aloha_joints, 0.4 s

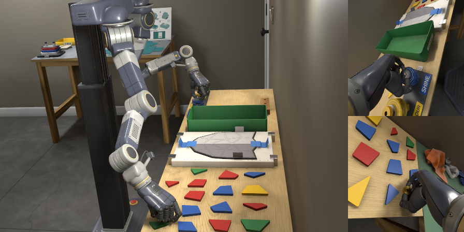R joints 65 48 41 35 8 -65 -79, 301 -720 -3, 0 0 -100, 94 -35 0, 10, tips 18 29 106, 18 64 108, 6 44 67, -10 40 59, -22 40 54. L joints 57 -17 -41 119 -156 92 121, 335 129 79, -6 -6 -100, -70 71 0, 13, tips 17 -27 107, 18 -65 108, 6 -45 63, -10 -43 57, -22 -41 52. Torso joints 649. Base. Camera 537 -1763 775, -16 91 -38, 99 14 -8
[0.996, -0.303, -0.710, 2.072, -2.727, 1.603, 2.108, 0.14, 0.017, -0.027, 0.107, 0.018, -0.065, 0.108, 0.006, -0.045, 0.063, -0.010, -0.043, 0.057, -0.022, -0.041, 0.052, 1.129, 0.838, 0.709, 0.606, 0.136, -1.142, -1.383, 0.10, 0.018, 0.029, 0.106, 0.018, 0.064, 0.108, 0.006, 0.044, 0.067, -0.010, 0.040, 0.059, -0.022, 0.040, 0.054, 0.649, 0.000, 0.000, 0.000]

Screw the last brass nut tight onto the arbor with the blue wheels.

[0.996, -0.303, -0.710, 2.072, -2.727, 1.603, 2.108, 0.18, 0.017, -0.023, 0.108, 0.017, -0.069, 0.108, 0.006, -0.045, 0.063, -0.011, -0.042, 0.056, -0.021, -0.040, 0.052, 1.129, 0.838, 0.709, 0.606, 0.136, -1.142, -1.383, 0.06, 0.018, 0.031, 0.105, 0.018, 0.060, 0.106, 0.006, 0.045, 0.065, -0.010, 0.042, 0.058, -0.021, 0.041, 0.053, 0.649, 0.000, 0.000, 0.000]
